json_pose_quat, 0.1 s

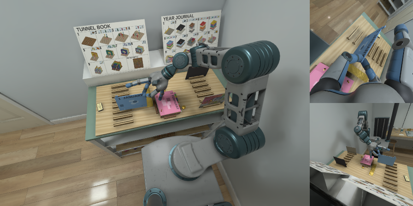R 420 135 178, -5 68 -73, 100 3 -4, 0, tips 0 -6 156, 113 0 147, 0 9 157, -114 0 146. Base. Head -10 58. Camera 7 151 737, 52 -9 -85, -17 -99 0
{"arm": {"position": [0.420, 0.135, 0.178], "rotation": [0.278, -0.654, -0.660, -0.243], "gripper": 0.000, "thumb": [0.000, -0.006, 0.156], "index": [0.113, 0.000, 0.147], "middle": [0.000, 0.009, 0.157], "ring": [-0.114, 0.000, 0.146]}, "base": [0.000, 0.000, 0.000], "head": [-0.173, 1.014]}

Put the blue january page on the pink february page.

{"arm": {"position": [0.396, 0.092, 0.176], "rotation": [0.354, -0.670, -0.600, -0.255], "thumb": [0.000, 0.019, 0.137], "index": [0.106, 0.000, 0.152], "middle": [0.000, -0.030, 0.123], "ring": [-0.107, 0.000, 0.151]}}
